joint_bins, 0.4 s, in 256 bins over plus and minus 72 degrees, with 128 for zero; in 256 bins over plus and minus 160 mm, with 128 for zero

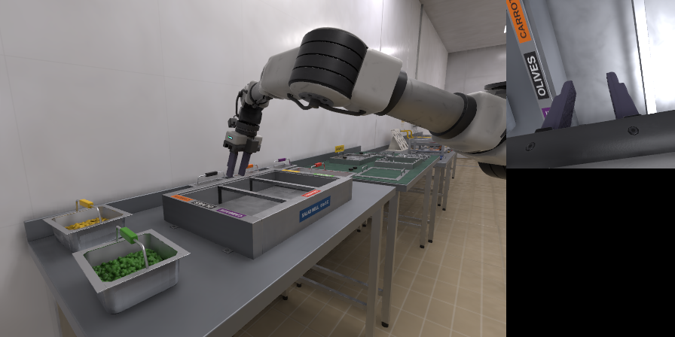R joints -41 111 93 90 83 78 -39, 848 -41 168, 29 4 -96, -18 -98 -9, 40. Torso joints 630. Base. Camera 408 583 312, 51 -84 -17, -86 -52 -2

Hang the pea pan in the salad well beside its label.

103 123 123 136 133 114 143 93 128 128 128 128
